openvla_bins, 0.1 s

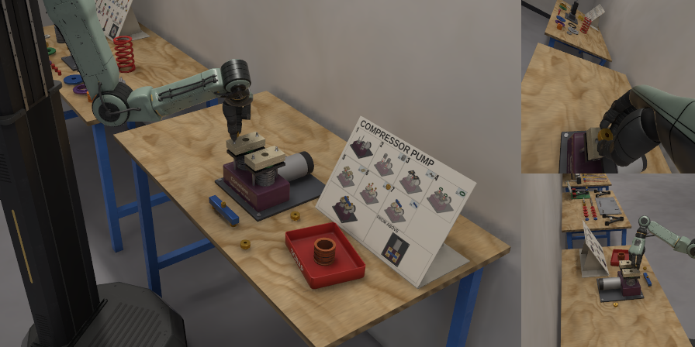R -78 -123 1862, 0 84 54, 4 -54 84, 18, tips 19 38 148, 31 75 150, 8 76 149, -14 52 67. Base. Camera 1103, -1 -84 -54

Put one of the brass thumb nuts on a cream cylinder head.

128 130 129 128 128 128 7 128 128 128 128 128 128 128 128 128 128 128 128 128 128 128
